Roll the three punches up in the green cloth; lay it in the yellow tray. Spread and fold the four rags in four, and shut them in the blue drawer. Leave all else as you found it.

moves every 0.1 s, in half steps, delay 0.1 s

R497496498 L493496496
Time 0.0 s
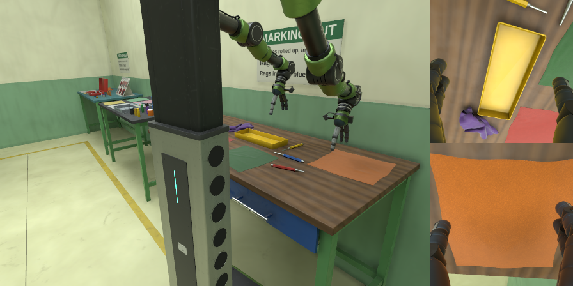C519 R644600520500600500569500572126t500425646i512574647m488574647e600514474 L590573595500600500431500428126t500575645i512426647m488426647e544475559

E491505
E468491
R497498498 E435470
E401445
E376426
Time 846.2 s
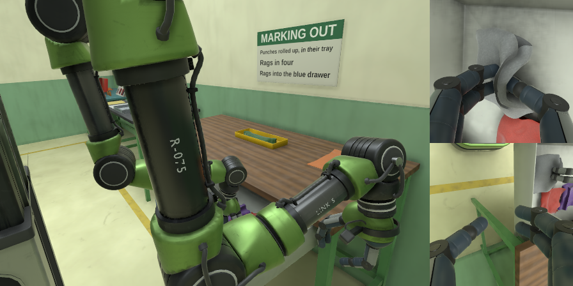C519 R566602356472589536445455570033t500474645i512525647m488525647e496567314 L515642413521587455442548566000t500507642i512490645m488491644e432567402

L472522534494498495500
L472520534494498495500
L472518534494500495500
L473518535496500496500
L473516535496500496500
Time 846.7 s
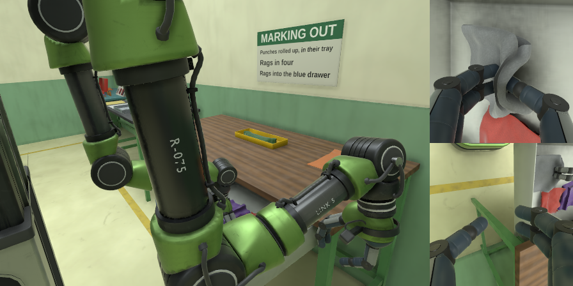C519 R566602356472589536445455570033t500474645i512525647m488525647e496567314 L510646419524584451444553563000t500507642i512490645m488491644e430567402

L475516537
L478512531497498497500
L482508526
L488504516499500499500
L493502507
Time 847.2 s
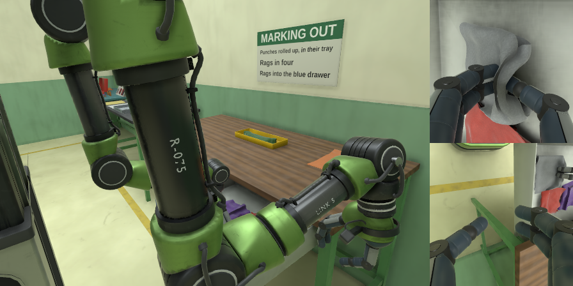C519 R566602356472589536445455570033t500474645i512525647m488525647e496567314 L506649426526582449444556562000t500507642i512490645m488491644e429567402

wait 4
Lt500487494
L497498500t500491496i500510496m500508497
Lt500493498i500507497m500506498
L497496500t500495498m500505498
Lt500500501i500502499m500501499
Lt500508502i500495501m500494501
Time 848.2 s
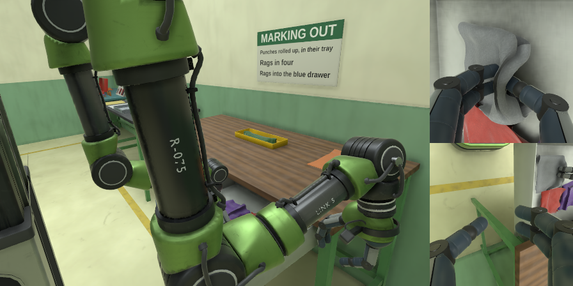C519 R566602356472589536445455570033t500474645i512525647m488525647e496567314 L505649426526582449445556562001t500508643i512490645m488490645e429567402

L497498500t500511503i500493501m500492501
Lt500511503i500492502m500492502
Lt500506501i500495501m500496501
Lt500504500i500495500m500496500
L500496500i500497500m500497500
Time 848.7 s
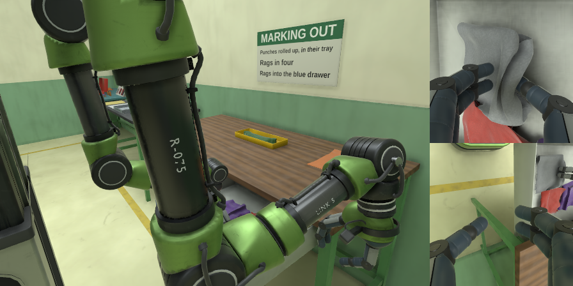C519 R566602356472589536445455570033t500474645i512525647m488525647e496567314 L505648427526582449445556562021t500520645i512482647m488482646e429567402

hold
hold
L497498500t500503500i500497500m500497500
hold
L497498500
hold
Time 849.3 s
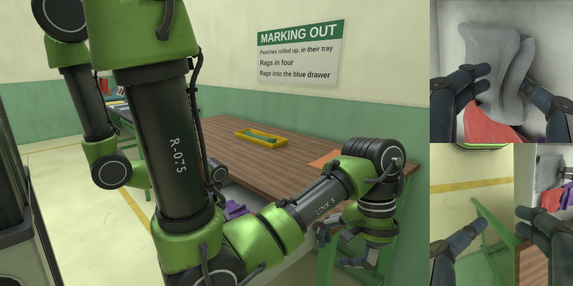C519 R566602356472589536445455570033t500474645i512525647m488525647e496567314 L505648427526582449445556562029t500524645i512477647m488478646e429567402

L496496502t500502500i500498500m500498500
L493494507m500498500
L488490513t500503500i500497500m500497500
L484484518
L481480521t500503500i500497500m500497500
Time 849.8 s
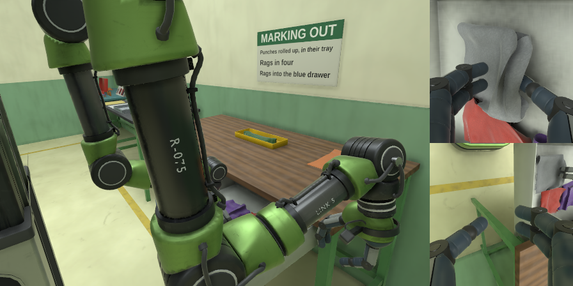C519 R566602356472589536445455570033t500474645i512525647m488525647e496567314 L504647428526582449445556562035t500526645i512475647m488475646e428567402

L481478524501500501500
L481472524503500503500t500501500i500499500
L481464524504500504500
L480454525507500504500
L480444528510502504500
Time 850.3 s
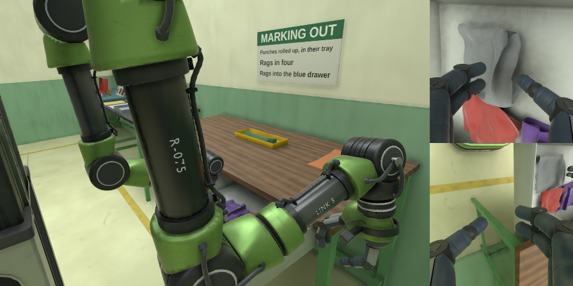C519 R566602356472589536445455570033t500474645i512525647m488525647e496567314 L500641433525583451444554563038t500528645i512473647m488473647e426567401

L480434531511502502500
L479424532510502501500
L479416535511500499500
L478412537511500499500
L479414535511500499500
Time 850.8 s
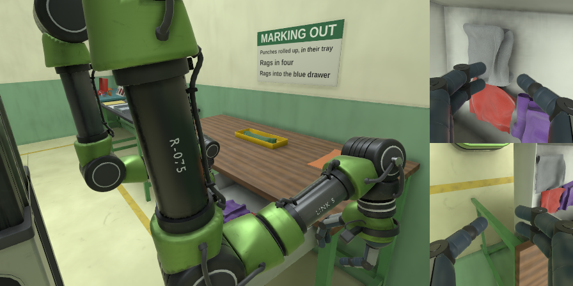C519 R566602356472589536445455570033t500474645i512525647m488525647e496567314 L496626440524587457444548567038t500528645i512473647m488473647e424568400

L480422531508500500500
L484440523508502500500
L489464515
hold
L499494501500500500500
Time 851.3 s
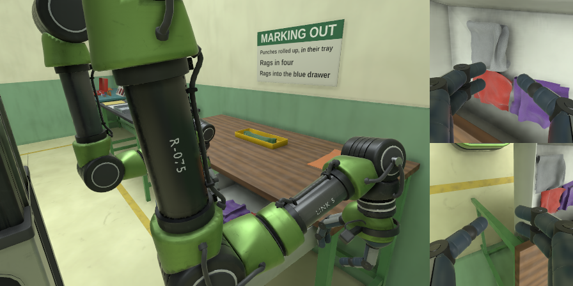C519 R566602356472589536445455570033t500474645i512525647m488525647e496567314 L493616445524589462444545570038t500528645i512473647m488473647e423568399

hold
hold
hold
hold
L501506493501500501500
L508516485504500504500i500501500
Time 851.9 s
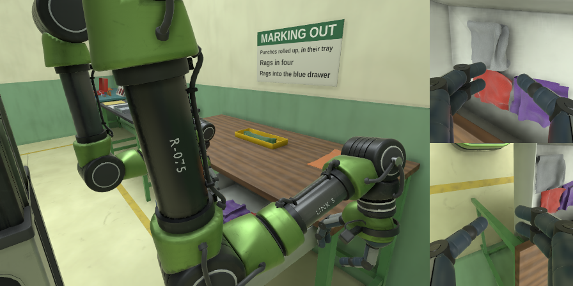C519 R566602356472589536445455570033t500474645i512525647m488525647e496567314 L494615445524589461444545570038t500528645i512473647m488473647e424568400

L516532474507500507500t500499500m500501500
L524546462510500509500
L530558452512502511500t500496499i500503499m500503499
L533564446513502512500t500499500i500501500m500501500
L534568444513502512500t500497499i500503499m500502499
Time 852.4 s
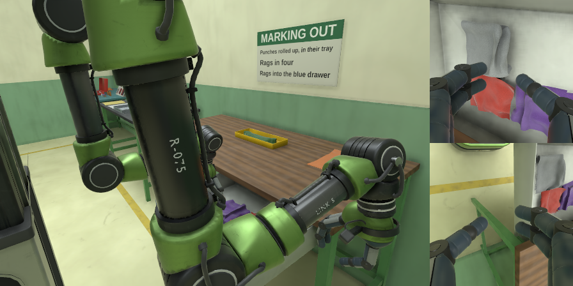C519 R566602356472589536445455570033t500474645i512525647m488525647e496567314 L498625438518593467442537573034t500526645i512475646m488475646e424568400

L533566446513502512500t500501500i500500501m500499500
L530562452513500512500t500497500i500503500m500502500
L526558459515500513500t500501501i500499500m500499501
L520554466515502513500m500500501
L514548472515502511500t500501500i500499500
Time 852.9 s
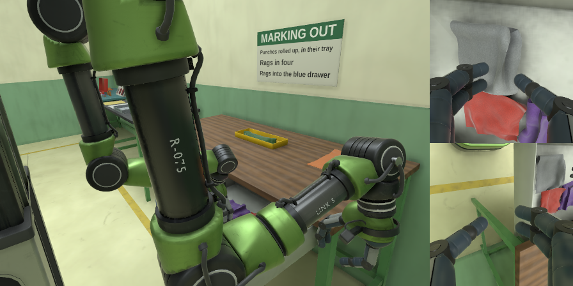C519 R566602356472589536445455570033t500474645i512525647m488525647e496567314 L504637429508597476440524576033t500525645i512476646m488475647e429567401

L509544478513502509500m500501500
L508540483513502509500
L505536488512502508500
L502532491509500505500
L503528494507500504500
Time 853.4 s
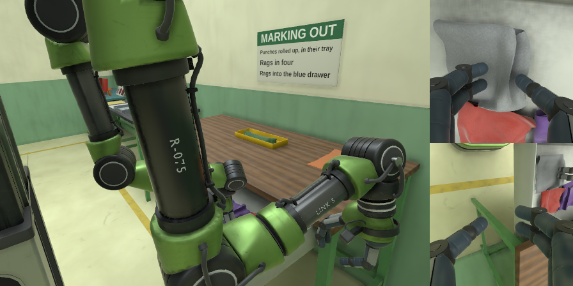C519 R567602356472589536445455570033t500474645i512525647m488525647e496567314 L506646426502599484439513578033t500526645i512475647m488475647e434567401

L501524496506500503500
L500520497504500504500
L499516499
L500508500501500501500
hold
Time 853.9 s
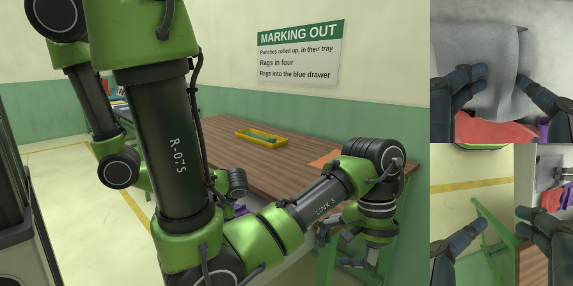C519 R567602356472589536445455570033t500474645i512525647m488525647e496567314 L506650425499599487439510579033t500526645i512475647m488475647e437567402

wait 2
L497500500
L496500502t500495499i500504499m500504499
L494500503t500488496i500510497m500510497
L496498504t500481493i500516495m500516495
L496498504t500481493i500516495m500516495
L496498504t500486495i500512497m500512497
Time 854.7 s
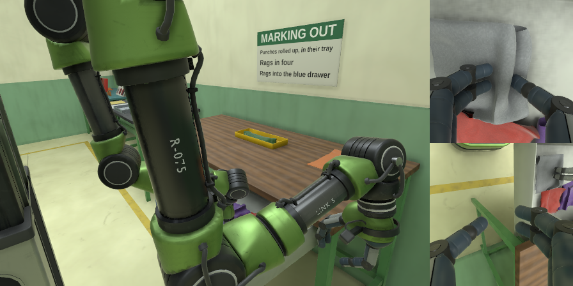C519 R566602356472589536445455570033t500474645i512525647m488525647e496567314 L506650426500599487439510579008t500512640i512487643m488486643e436567402

L494498503i500508498m500508498
L494498503t500494499i500507499m500507499
L494500503
L495500506t500492498i500508498m500508498
L495500506t500491497i500509497m500509497
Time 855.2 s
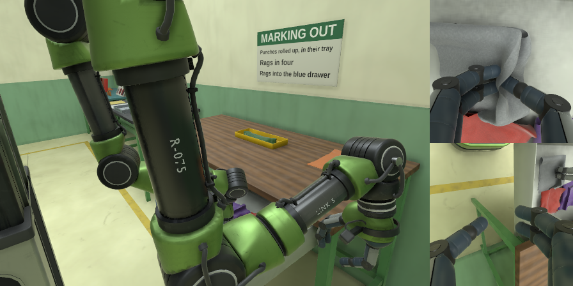C519 R566602356472589536445455570033t500474645i512525647m488525647e496567314 L505650427500599487439510579000t500507640i512491644m488491644e436567402

Lt500490496i500510496m500510496
L494498503t500489495i500511496m500511496
L494498503
Lt500488494i500512495m500511495
L496500502i500513495m500512495
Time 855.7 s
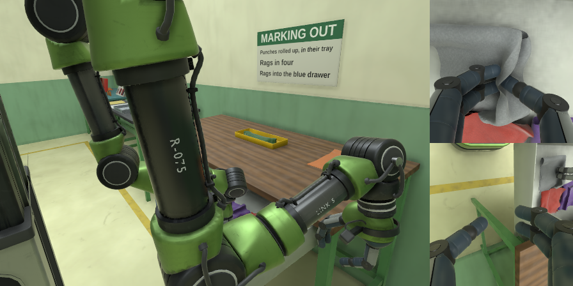C519 R567602356472589536445455570033t500474645i512525647m488525647e496567314 L505650428500599487439510579000t500507641i512491645m488492644e435567402

Lt500487494
hold
Li500513494
hold
Lm500512495
hold
hold
Lt500486493
hold
Lm500513494
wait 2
L499494501499500499500
L497490503497500497500
L496484504496500496500
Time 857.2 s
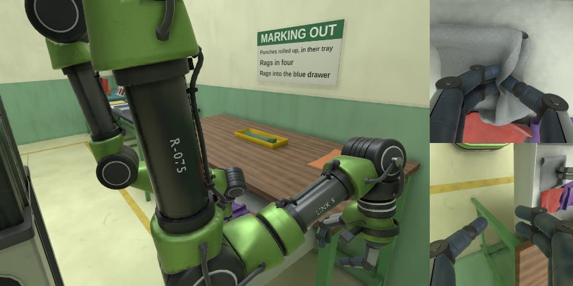C519 R567602356472589536445455570033t500474645i512525647m488525647e496567314 L505649428500599487439511579000t500507642i512491645m488492645e435567402

L493478505494500495500
L493474505493500493500
L493474505491500495500
L493474507491498495500
L492474509491498495500
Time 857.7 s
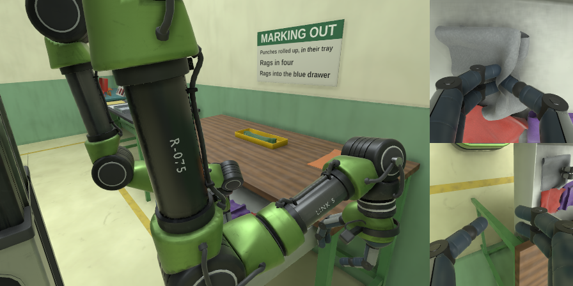C519 R566602356472589536445455570033t500474645i512525647m488525647e496567314 L504645429504598482440517578000t500507642i512491645m488492645e431567401

L492474509491498492500
L492474509491500492500
L492476509493500493500
L492482506
L494488503497500497500
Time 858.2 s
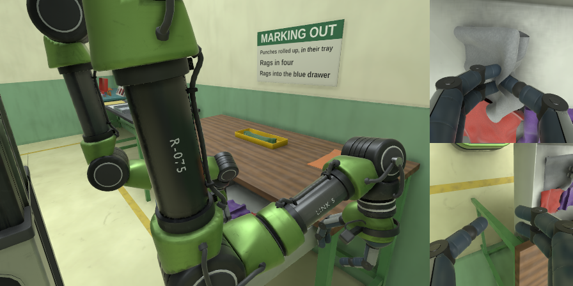C519 R566602356472589536445455570033t500474645i512525647m488525647e496567314 L502640431508597477440524576000t500507642i512491645m488492645e428567401

L499494501499500499500
hold
hold
hold
L496500502499500499500
L492504503497500497500
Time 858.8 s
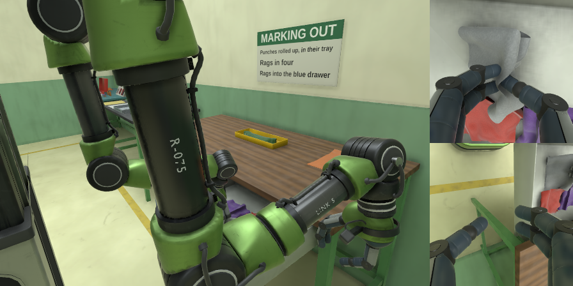C519 R567602356472589536445455570033t500474645i512525647m488525647e496567314 L502640431509597476440524576000t500507642i512491645m488492645e428567401

L488506508496498496500
L485510511494498495500
L485512514493498493500
L484514512491500495500
L485516511493500496500
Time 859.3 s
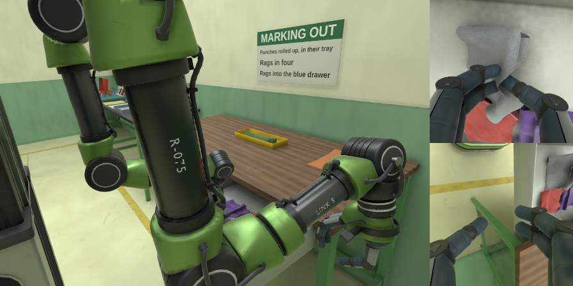C519 R566602356472589536445455570033t500474645i512525647m488525647e496567314 L500641433512595472440529575000t500506642i512491645m488492645e426568400

L486518509494500495500
L488516508496500496500
L490512508496500496500
hold
hold
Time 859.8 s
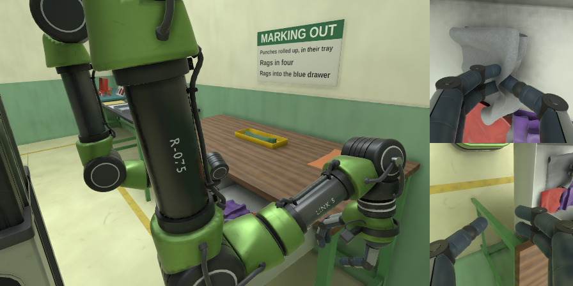C519 R566602356472589536445455570033t500474645i512525647m488525647e496567314 L498644434514594469441533573000t500506642i512491645m488492645e425568400

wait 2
Lt500488495i500512495m500511495
Lt500490496i500511496m500510496
Lt500491496i500509496m500508496
Lt500498499i500505498m500504498
Lt500507503i500496501m500495501
Lt500510504i500494501m500493502
L497498500t500510504i500493501m500492502
Lt500506502m500495501
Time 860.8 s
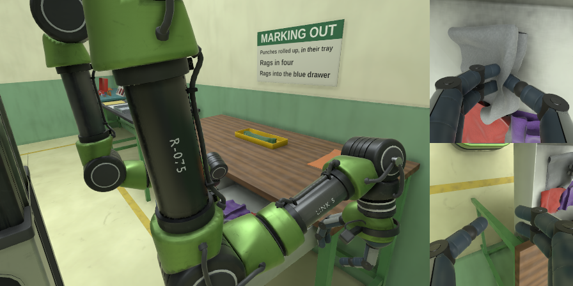C519 R566602356472589536445455570033t500474645i512525647m488525647e496567314 L498645435515594468441534573009t500513645i512488646m488488646e425568400

Lt500502500i500498500m500498500
hold
Lt500502499i500498500m500498500
hold
Lt500502500
hold
Lt500503500i500497500m500497500
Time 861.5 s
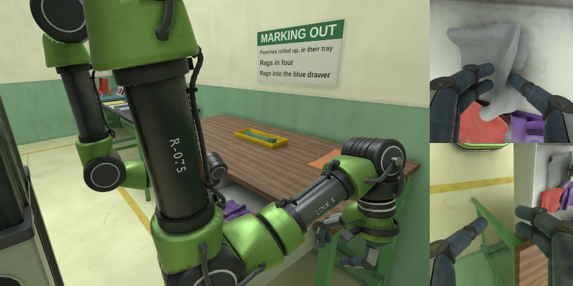C519 R566602356472589536445455570033t500474645i512525647m488525647e496567314 L498645435515594468441534573020t500519645i512482647m488482647e425568400

Li500497500
hold
hold
Lt500503500i500497500m500497500
L499498501i500497500
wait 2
L497498500t500503500i500497500m500497500
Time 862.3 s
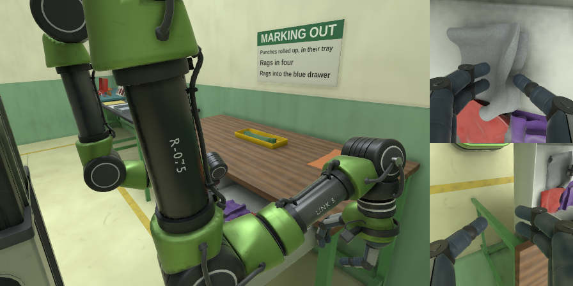C519 R566602356472589536445455570033t500474645i512525647m488525647e496567314 L498644435515594468441534573029t500524645i512477647m488478647e425568400

L496494502
L494488503t500503500i500497500m500497500
L492478506
L491468510i500498500m500498500
L488460513t500501500
